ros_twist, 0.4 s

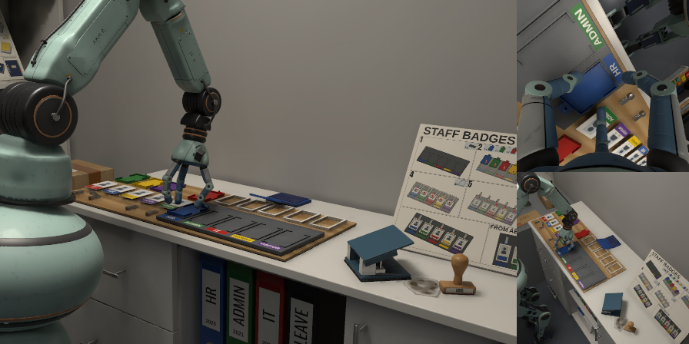R 348 -27 58, -31 -1 -95, -41 90 12, 72, tips 0 -41 147, 35 20 147, -45 22 148. Base. Camera -708 -1054 477, 78 58 -23, 60 -80 2

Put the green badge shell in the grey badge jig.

twist: {linear: {x: 0.048, y: 0.116, z: 0.053}, angular: {x: 0.02, y: -0.02, z: 0.02}}
gripper: {position: 0.066}
thumb: {thumb_x: 0.000, thumb_y: 0.000, thumb_z: 0.000}
index: {index_x: 0.000, index_y: 0.000, index_z: 0.000}
middle: {middle_x: 0.025, middle_y: -0.006, middle_z: -0.001}
cmd_vel: {linear: {x: 0.000, y: 0.000}, angular: {z: 0.000}}
